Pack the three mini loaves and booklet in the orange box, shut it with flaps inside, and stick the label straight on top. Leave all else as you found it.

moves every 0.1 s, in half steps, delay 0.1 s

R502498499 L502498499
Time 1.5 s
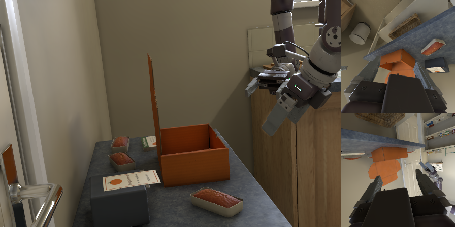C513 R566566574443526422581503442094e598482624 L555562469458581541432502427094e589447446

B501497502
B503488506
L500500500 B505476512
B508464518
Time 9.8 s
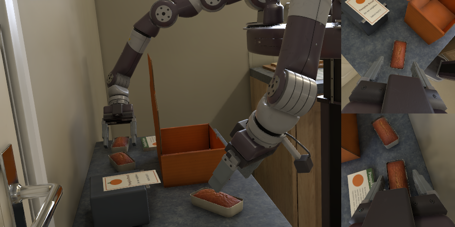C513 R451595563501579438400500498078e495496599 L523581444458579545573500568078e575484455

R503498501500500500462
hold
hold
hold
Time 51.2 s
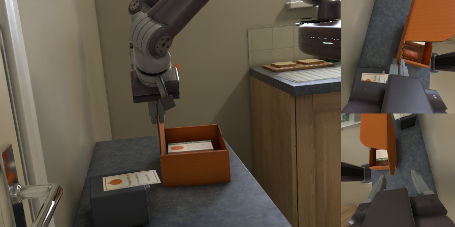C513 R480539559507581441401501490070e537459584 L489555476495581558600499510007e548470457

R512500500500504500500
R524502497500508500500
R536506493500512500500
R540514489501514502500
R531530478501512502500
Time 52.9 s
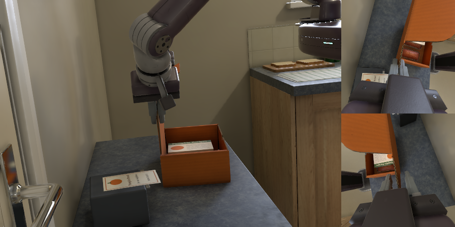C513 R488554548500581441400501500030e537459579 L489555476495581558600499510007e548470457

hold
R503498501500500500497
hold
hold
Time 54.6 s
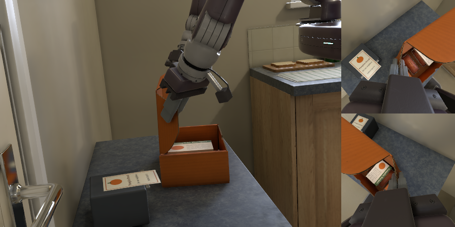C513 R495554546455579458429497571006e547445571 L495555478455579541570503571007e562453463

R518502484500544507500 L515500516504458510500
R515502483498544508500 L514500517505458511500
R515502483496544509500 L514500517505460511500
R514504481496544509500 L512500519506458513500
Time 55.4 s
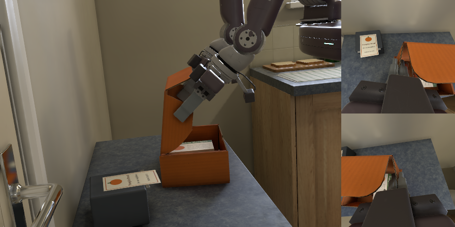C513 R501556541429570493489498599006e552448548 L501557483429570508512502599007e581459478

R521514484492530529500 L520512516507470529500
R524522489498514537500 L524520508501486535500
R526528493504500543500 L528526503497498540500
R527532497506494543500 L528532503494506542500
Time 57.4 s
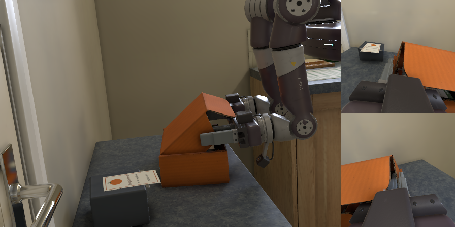C513 R512570539400506502502501600006e563499531 L512571485400507500500499600029e570498485

L535494499e492498505
L557492497e493500504
L569490496499502498500
L560494497498506494500
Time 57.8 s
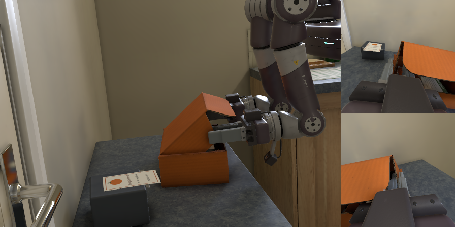C513 R512570539400506502502501600006e563499531 L519570484400507500500499600029e569497486

L542500495496512486500
L529508489492520477500
L525516479491528468500
L518520465490536462500
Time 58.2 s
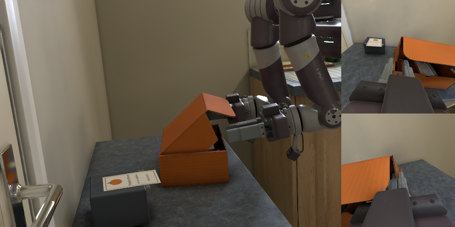C513 R512570539400506502502501600006e563499531 L529570483402518507508502600029e569493479

L508518450488544463472
L492510436487550465500
L471502428487554465500
R501500497 L442490435485552469500
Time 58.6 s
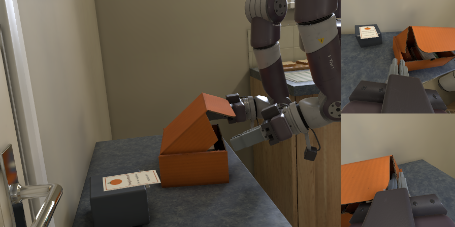C513 R512570539400506502502501600006e563499531 L530573474415543532536503593000e572480451

L416476454484548472500
L395466489486546478500
L386462523486542483500
L392466557487536487500
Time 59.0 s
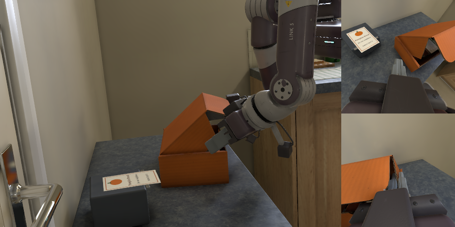C513 R512570539400506502502501600006e563499531 L513570465441561553567501574000e566468445

L404472580487534487500
L417482600485532488500
L428492615486532490500
L441504623485532491500
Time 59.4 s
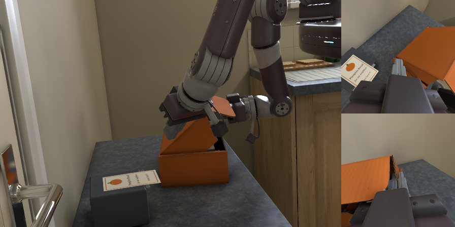C513 R512570539400506502502501600006e563498531 L492565480462571559584500554000e553467457

L454514622483530492500
L470522609481528493500
L483528589482524495500
L496536557488518496500
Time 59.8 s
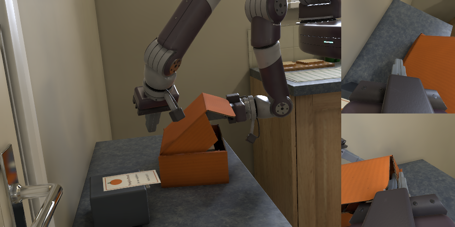C513 R512570539400506502502501600006e563498531 L482567504480580556594500534000e544473474

L504544533494510499500
L512552519
L516552514
L520540509
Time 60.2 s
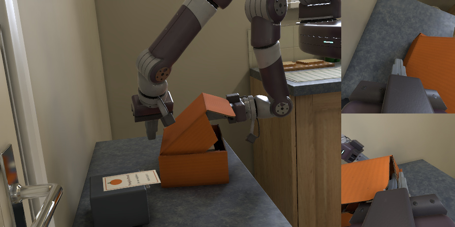C513 R512570539400506502502501600006e563498531 L481576512486584553597500526000e542482480

R499500498499500498522 L520524506
L514510503
L508504502
hold
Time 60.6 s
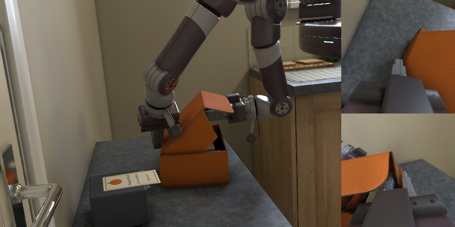C513 R512570539400507502503501600028e563498531 L484582514486584553597500526000e542485481

R504498500
R519496500 L506504501500500500500
R537494502
R559490503
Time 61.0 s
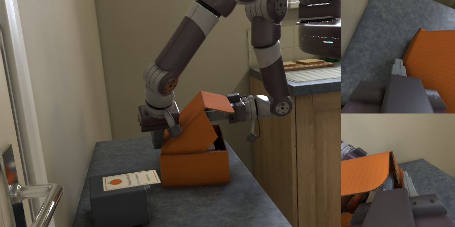C513 R513570539400507502502501600028e564498530 L484582514486584552597500526000e542485481

R570488505501498502500
R557492504500492500500
R537498510499484498500
R521504525493476497500
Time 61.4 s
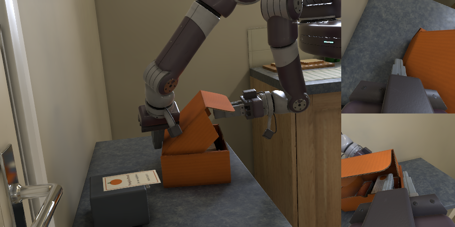C513 R526568539400508500500501600028e573498525 L485582514486584552597500526000e542485481

R512506542491470496500e434520609 Le500506500
R507502548490470495500
R502492544489472498540
R498484537489472498540
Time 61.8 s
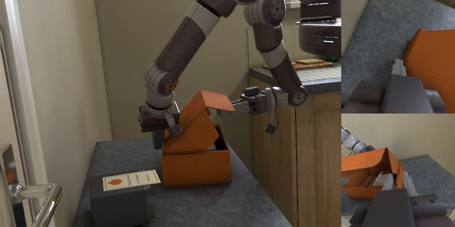C513 R528569546402511481482506598028e562501544 L484582514486584552597500526000e542485481

R492476529491470496540
R483464522493464493513
R476452518496458490500
R471444507500448486500
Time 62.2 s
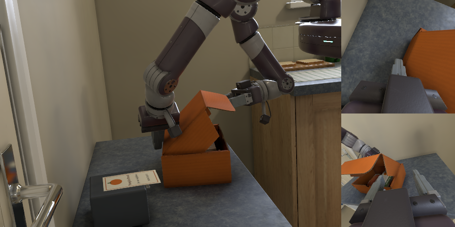C513 R526565553409513461463514592080e554495579 L484582514486584552597500526000e543485481

R467440493505440482500
R467442478515438483500e518376517 Le500506500
R468448466521438484500
R472456452526438486500
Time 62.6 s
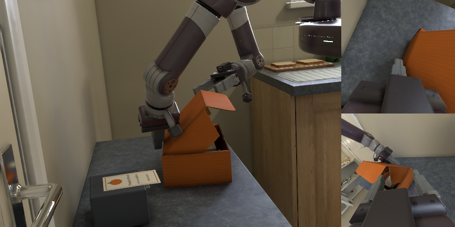C513 R519554552432524431433517572080e556471594 L485582514486584552597500525000e543486481

R477464441529440489500
R484474430531442492500
R491484418532442494500
R501494405533444496500
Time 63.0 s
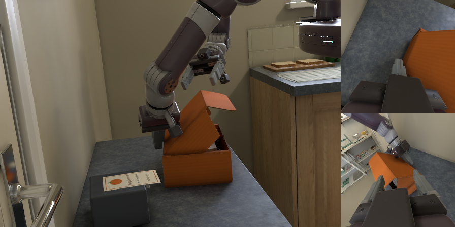C513 R514547540468544416410513541080e553456585 L485582514486584552597500526000e543486481

R507500396534450497500
R516502395532460498500
R520502404527472497500
R517502430518484498500
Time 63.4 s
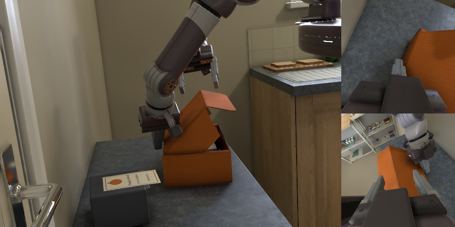C513 R515547519499564423401510509080e550450567 L485583514486584552597500526000e543485481

R513500456510490501500
R509498480
R504498495
hold
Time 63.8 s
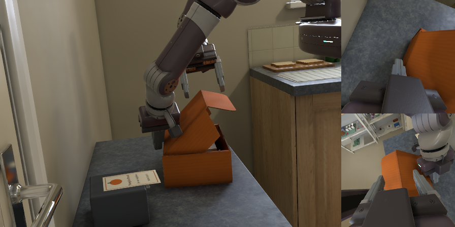C513 R518547508506570429401510502080e551449558 L485583514486584552597500526000e543485481

hold
hold
hold
R506512498
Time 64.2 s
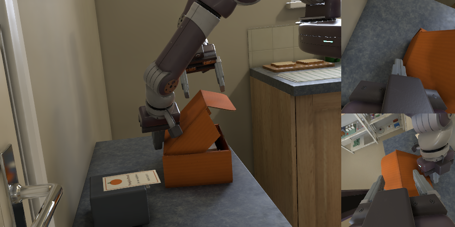C513 R518547508506570429401510502080e551449558 L485583514486584552597500526000e543485481

R511524498501498502497
R511532498501498509500
R511530498500498519496
R509524499499498529500
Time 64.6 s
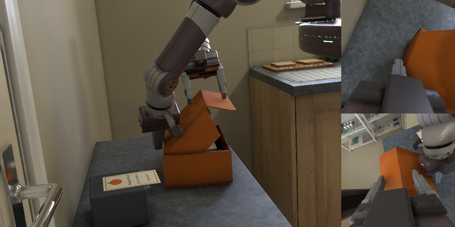C513 R519553508504571429400506500073e550451558 L485583514486584552597500526000e543485481

R506518501501500535495
R501516502500500538500
R501514502500500540495
R500512500500500540500
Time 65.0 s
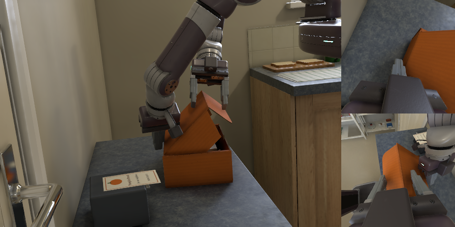C513 R519557508487569429402481500063e555454557 L485583514486584553597500526000e543486481

R500512500500500540494
R497514499501500542500
R500516500501500539495
R506520498501500535500
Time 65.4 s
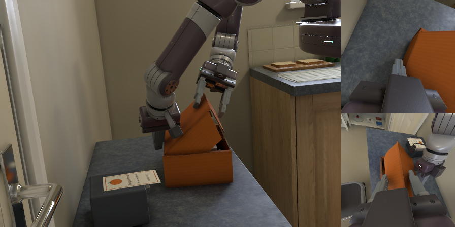C513 R519560508467563429412453500053e561458557 L485583514486584553597500526000e543486481

R513528499499500529496
R519534500
R522536500499502498500
R517526501500502481500
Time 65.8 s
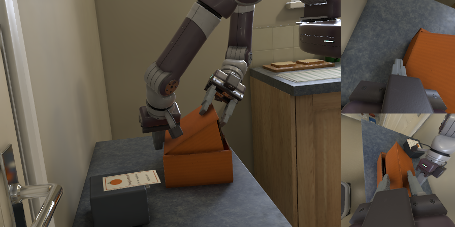C513 R521566508458556429420440500050e564466556 L485583514486584553597500526000e543486481

R514518500501500468507
R514510500502500463500
R514506500500500460505
R515506502500500460500
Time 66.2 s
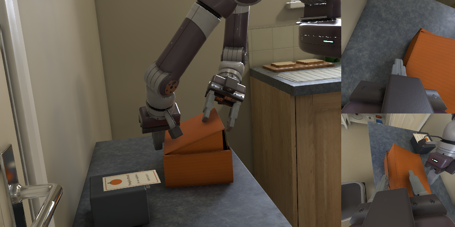C513 R524569508470564429409458500062e561466555 L485583514486584553597500526000e543486481

R514508500500500460500
R512520500501500461500
R509528499501500464500
R507530500501500471500
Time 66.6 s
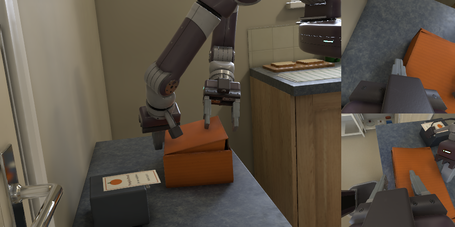C513 R526572508489570429401486500062e554465555 L485583514486584553597500526000e543486481

R506526501500500481500
R503516501
R503504501
R503502501502500499500
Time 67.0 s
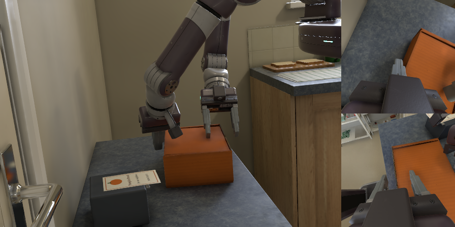C513 R527576508498570429400497500062e549470555 L485583514486584553597500526000e543486481

hold
hold
R503490501 L498484497
R503478501 L493468493
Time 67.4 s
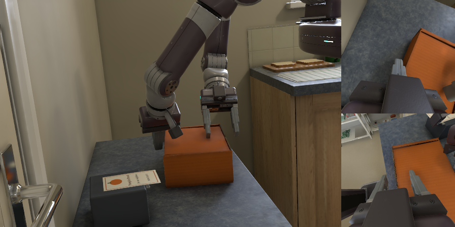C513 R527576508498571429400497500062e549470555 L485583514486584553597500526000e543486481

R495464503500502500500 L491456489504494500500
R487458509500504500460 L494454487508488497500
R465464523499506498460 L492460484516478495500
R443472537499508498460 L494470480522470493500
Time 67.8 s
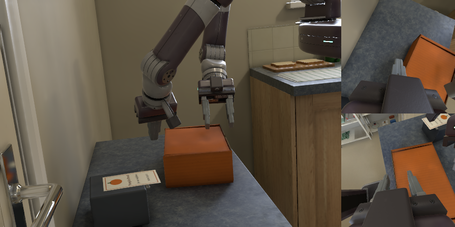C513 R525569509497571429400498502035e550464556 L482574511483582555595498532000e543480479

R421474551501512497478 L494476473531462492500
R412472559501516497500 L496476464537454491500
R415472557501516497500 L500480455540450491500
R430476547500514500500 L502482451540450491500
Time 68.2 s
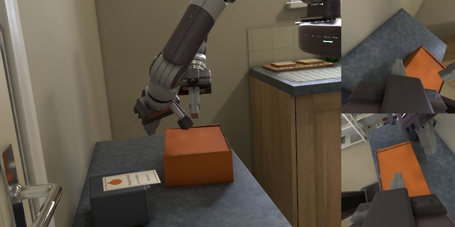C513 R508564520492571430401500511000e545462564 L481569505470570565581482556000e544477472

R452482533500510500500 L505486449541452490500
R472490520 L505488449541452490500
R488494510 L508492450541452493500
L508494450541450493530
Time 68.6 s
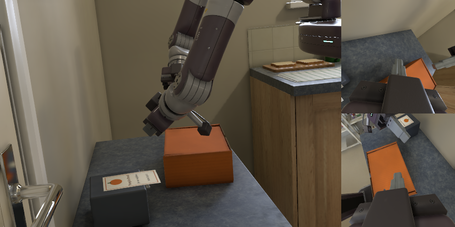C513 R499561526489571430401501517000e543462569 L481567494450553569555458572000e548478463

L511496450541450493500
L515498453540450496500
L516500454540450496500
L519502455540450496500
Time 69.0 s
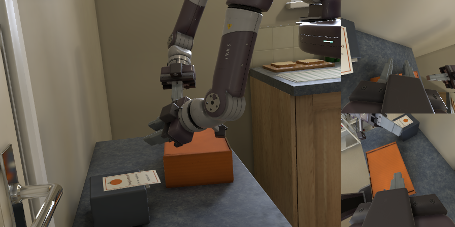C513 R498561527488571430401500517000e543462569 L484566484428537559525435571030e551480457

L520506457540450496500
L521508458538450497500
L522510460540450496500
L522514460540448496500
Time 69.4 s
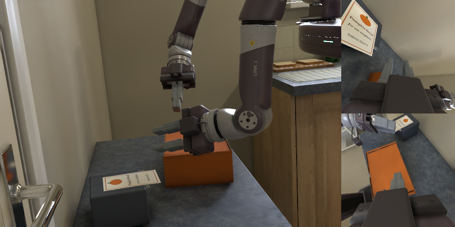C513 R498561527488571430401500517000e543462569 L487568474411526538499416554030e553485456

L522516460539448499500
L524520459538448500500
L522522457537450502500
L520522457535452503500
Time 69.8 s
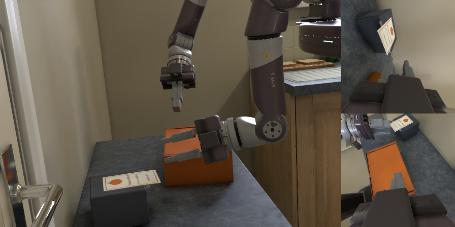C513 R498561527488571430401500517000e543462569 L492572465403521510482405525030e554490460

L516522461529458505500
L510518467523464507500
L507512477516474506500
L504506488509484504500
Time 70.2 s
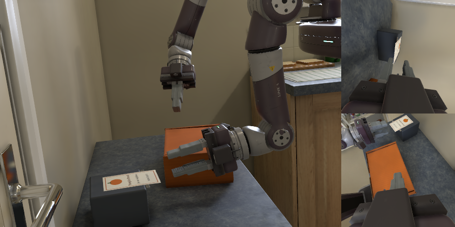C513 R498561527488571430401500517000e543462569 L494576457403518486482402500030e554496465

L501502494504492502500
hold
hold
hold
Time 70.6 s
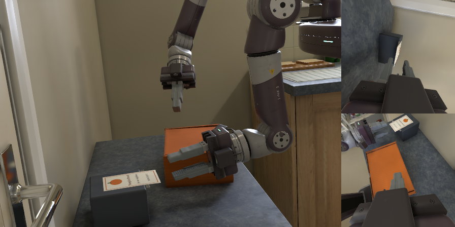C513 R498561527488571430401500517000e543462569 L495577455403517481483401497030e553498467

L490504499
L476510496
L465512494
L461512491
L465510494
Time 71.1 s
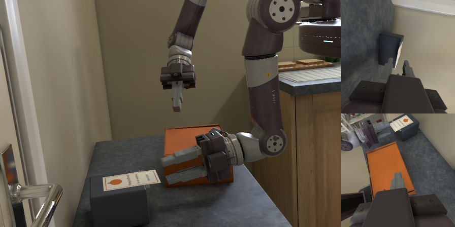C513 R498561527488571430401500517000e543462569 L490579454403517481484401497030e553501467

L473504496
L486500497
hold
hold
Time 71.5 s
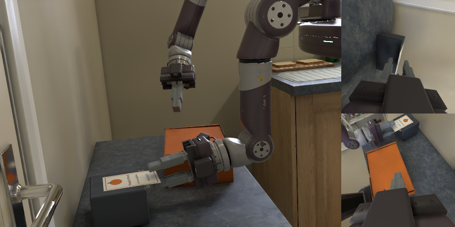C513 R498561527488571430401500517000e543462569 L484581453403517481483401497030e552503466

L503498501500500500470
hold
hold
hold
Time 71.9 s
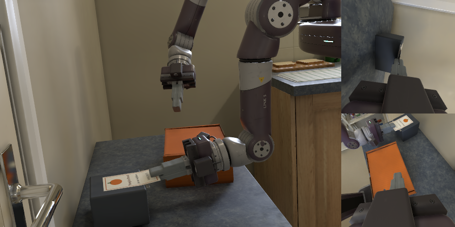C513 R499561527488571430401500517000e543462569 L484580453403516481484401497000e552503466

hold
hold
hold
L508496502
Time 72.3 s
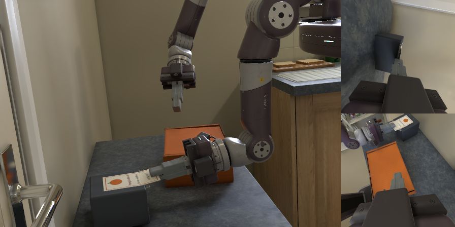C513 R499561527488571430401500517000e543462569 L484580453403515481485401497000e552503466

L514484503
L522464505
L525450505
L518436505
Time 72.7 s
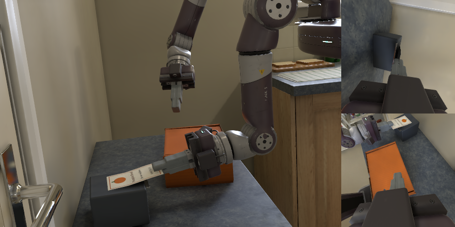C513 R498561527488571430401500517000e543462569 L486575454403517481483402497000e552498466

L512434507
L515444524500502500500
L526462545
L542476577500504500500
